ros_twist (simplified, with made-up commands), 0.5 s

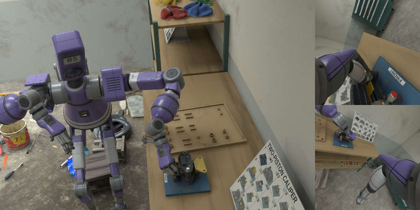R 481 -54 1089, 0 1 -100, 67 74 1, 96, tips 15 -12 123, 21 106 124, 4 106 125, -13 107 122. L 567 398 894, 16 47 -87, -97 25 -4, 2, tips 16 -34 124, 16 -58 125, 6 -44 66, -10 -41 58. Base. Camera 1687 237 2014, -83 8 -55, 15 99 -7

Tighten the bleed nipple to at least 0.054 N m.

right_twist: {linear: {x: 0.000, y: 0.000, z: 0.000}, angular: {x: 0.00, y: 0.00, z: 0.00}}
right_gripper: {position: 0.096}
right_thumb: {thumb_x: 0.000, thumb_y: 0.000, thumb_z: 0.000}
right_index: {index_x: 0.000, index_y: 0.000, index_z: 0.000}
right_middle: {middle_x: 0.000, middle_y: 0.000, middle_z: 0.000}
right_ring: {ring_x: 0.000, ring_y: 0.000, ring_z: 0.000}
left_twist: {linear: {x: 0.004, y: 0.003, z: -0.001}, angular: {x: 0.00, y: -0.01, z: 1.95}}
left_gripper: {position: 0.006}
left_thumb: {thumb_x: 0.000, thumb_y: 0.006, thumb_z: 0.001}
left_index: {index_x: 0.000, index_y: -0.006, index_z: 0.001}
left_middle: {middle_x: 0.000, middle_y: 0.000, middle_z: 0.000}
left_ring: {ring_x: 0.000, ring_y: 0.000, ring_z: 0.000}
cmd_vel: {linear: {x: 0.000, y: 0.000}, angular: {z: 0.000}}
